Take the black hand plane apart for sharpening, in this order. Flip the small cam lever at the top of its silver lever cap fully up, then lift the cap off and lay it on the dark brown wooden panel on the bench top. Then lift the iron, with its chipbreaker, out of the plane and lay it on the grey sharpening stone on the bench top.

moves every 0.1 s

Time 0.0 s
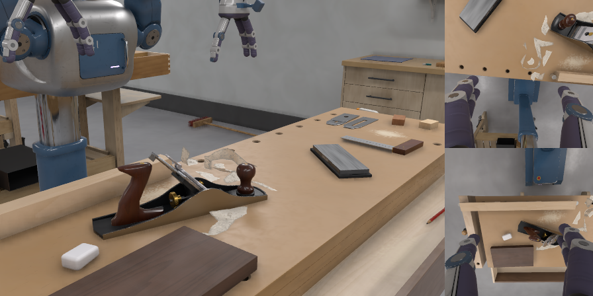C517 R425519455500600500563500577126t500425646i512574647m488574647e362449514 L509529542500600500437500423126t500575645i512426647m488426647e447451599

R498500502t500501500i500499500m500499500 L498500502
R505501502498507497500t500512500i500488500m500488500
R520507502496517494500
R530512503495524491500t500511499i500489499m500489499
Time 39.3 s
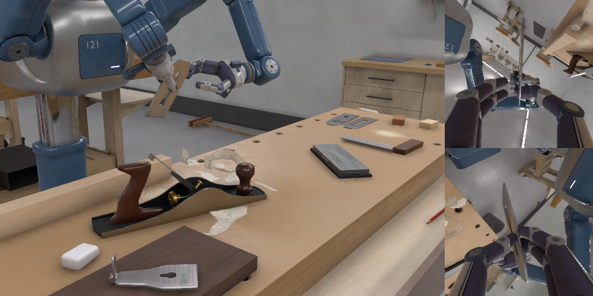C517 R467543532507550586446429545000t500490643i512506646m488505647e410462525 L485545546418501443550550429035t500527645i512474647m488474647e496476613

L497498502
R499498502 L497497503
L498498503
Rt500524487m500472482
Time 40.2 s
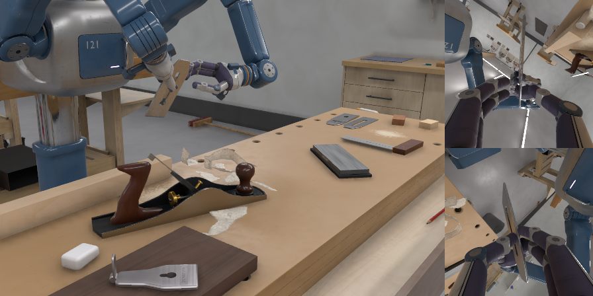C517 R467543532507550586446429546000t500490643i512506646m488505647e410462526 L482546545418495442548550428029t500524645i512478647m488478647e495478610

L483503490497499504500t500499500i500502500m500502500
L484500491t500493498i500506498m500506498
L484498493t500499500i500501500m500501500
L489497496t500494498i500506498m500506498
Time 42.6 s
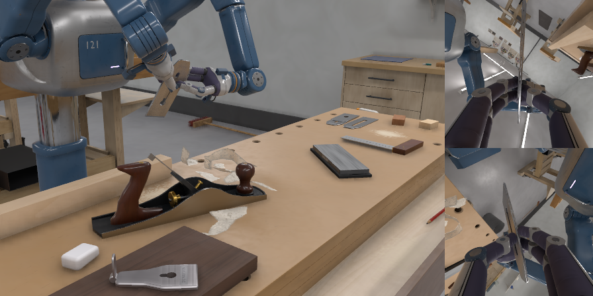C517 R467543532507550586446429545000t500490643i512506646m488505647e410462526 L475547540419491442546550427000t500509644i512493646m488493646e491479602

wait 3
R498499502t500516493i500484492m500480489
Rt500504499i500496499m500495498
R498498501t500498500i500501500m500501500
Rt500497500i500503500m500503500
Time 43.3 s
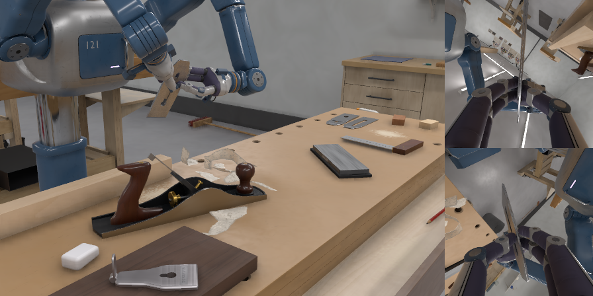C517 R467543532507550586446429545003t500487644i512507646m488507648e410462526 L475547540419491442546550427000t500509644i512494646m488493646e491479602

Rt500493500i500509499m500508499
Rt500489501i500513500m500516499
Rt500487501m500513499
Rt500491501m500508500
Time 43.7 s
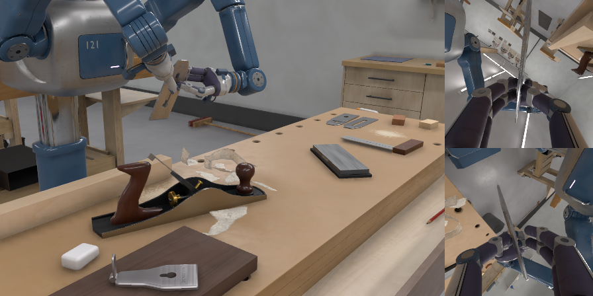C517 R467543532507550586446429545026t500476645i512518646m488520646e410462525 L475547540419491442547550427000t500509644i512494646m488493646e491479602

Rt500500501m500502500
Rt500504500
R498498501t500505500
R498498500t500503500
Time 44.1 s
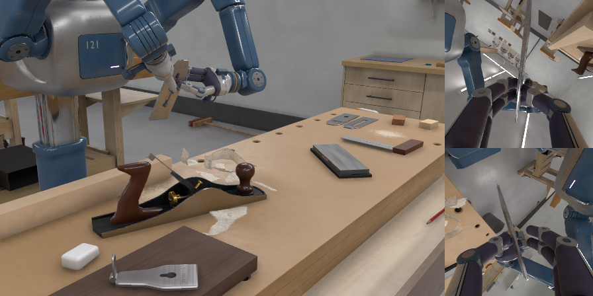C517 R467542531507550586446429545025t500478645i512520646m488521647e410462525 L475547540419491442547550427000t500509644i512494646m488493646e491479602

R498496496 Lt500472483m500526485
R497492489
R497487482
R496484476
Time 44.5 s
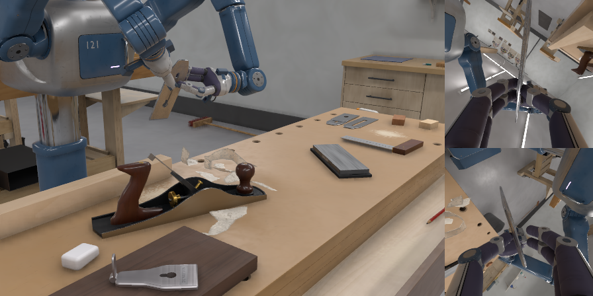C517 R466539526507550587446429545024t500479645i512520646m488521647e408462522 L475547540419491442547550427000t500509644i512494646m488493646e491479602

R496484475
R497490486
R498495497
hold
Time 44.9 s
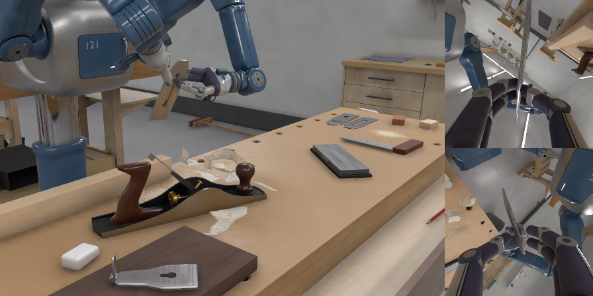C517 R466536520507550587446429545024t500479645i512520646m488521647e405463517 L475547540419491442547550427000t500509644i512494646m488493646e491479602

hold
R498499502
hold
R498499500
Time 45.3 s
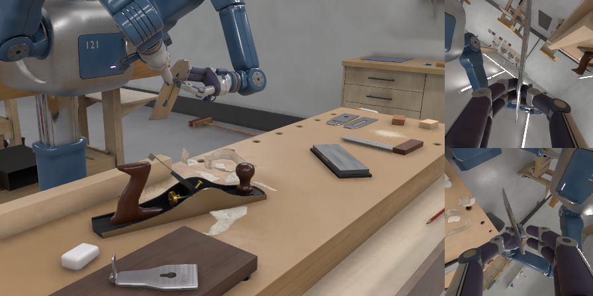C517 R466536520507550586446429545024t500479645i512520646m488521647e405463517 L475547540419491442547550427000t500509644i512494646m488493646e491479602

R499499501
hold
hold
hold
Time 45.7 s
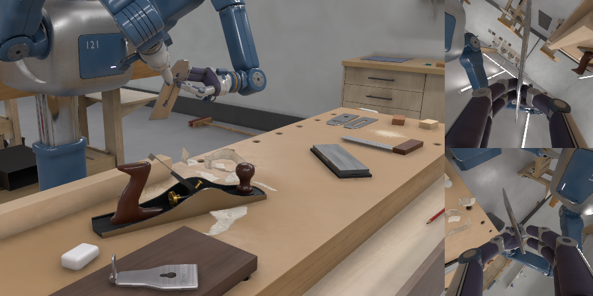C517 R466536520507550587446429545024t500479645i512520646m488521647e405463517 L475547540419491442547550427000t500509644i512494646m488493646e491479602

L496493504499504493500
L494487507497508487500
L494484508497510484500
L495484509497510484500
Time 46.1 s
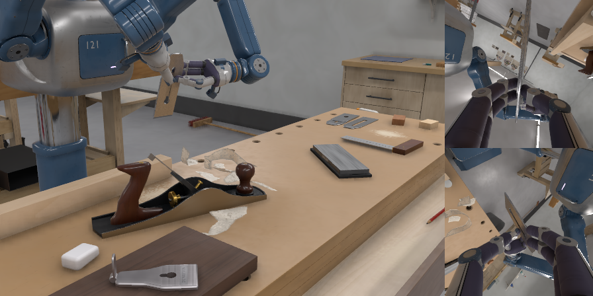C517 R466536520507550587446429545024t500479645i512520646m488521647e405463517 L474543543413504451546539420000t500509644i512494646m488493646e488473604

L497485510497510483500
L498488510497510483500
L500493511498510483500
L501497512499510484500
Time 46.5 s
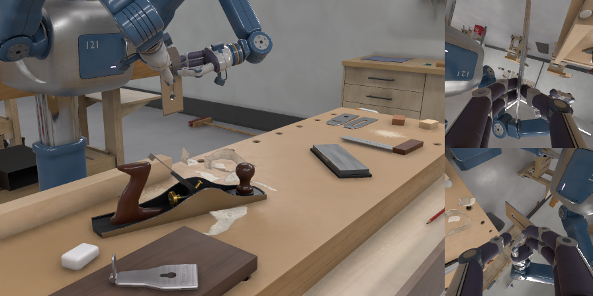C517 R466536520507550587446429545024t500479645i512520646m488521647e405463517 L474540547410524463542525413000t500509644i512493646m488493646e482465606

L502501513500510484500
L504505513501511484500
L506508513501511484500
L508510514502511484500
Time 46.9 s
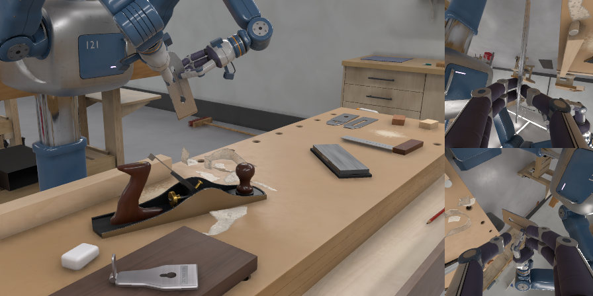C517 R466536520507550587446429545024t500479645i512520646m488521647e405463517 L476543552413544477533517407000t500509644i512493646m488493646e478461607

L510511515502511485500
L512512515503512485500t500473484m500527484
L515512515503512485500
L517513514503512485500
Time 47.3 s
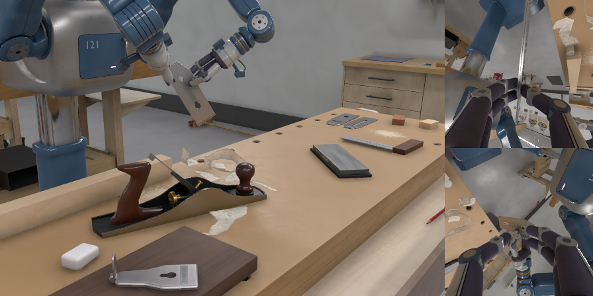C517 R466536520507550587446429545024t500479645i512520646m488521647e405463517 L483549558422563493521515403000t500509644i512493646m488493646e476460606

L518513514503513485500
L520513514504513485500
L522512514504513485500
L522511514504513486500
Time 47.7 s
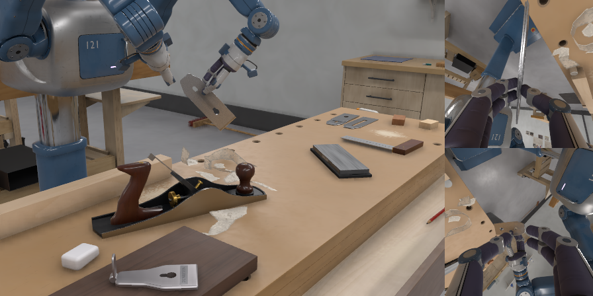C517 R466536520507550587446429545024t500479645i512520646m488521647e405463517 L493556564437577510506517402000t500509644i512493646m488493646e475461604

L524509513504514486500
L525508512504514486500
L527507511504514486500
L527505510504514487500
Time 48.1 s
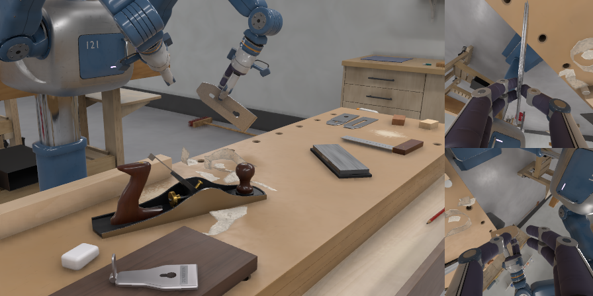C517 R466536520507550586446429545024t500479645i512520646m488521647e405463517 L504560568456586525490522403000t500509644i512493646m488493646e475462601

L529503509504514487500
L529501508504515486500
L530500507504515486500
L529498506505515487500
